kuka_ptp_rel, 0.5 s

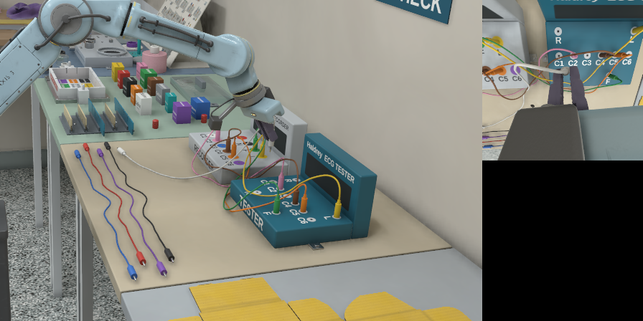R joints 81 39 -21 71 6 51 -42, 29 -690 157, -3 -49 -87, -97 -20 15, 10. Torso joints 397. Base. Camera -1291 -114 659, 87 -34 -37, -34 -94 8

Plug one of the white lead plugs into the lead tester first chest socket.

PTP_REL {A1 3.95, A2 -0.22, A3 7.13, A4 12.91, A5 16.97, A6 -23.97, A7 5.37}
GRIP(0.4)
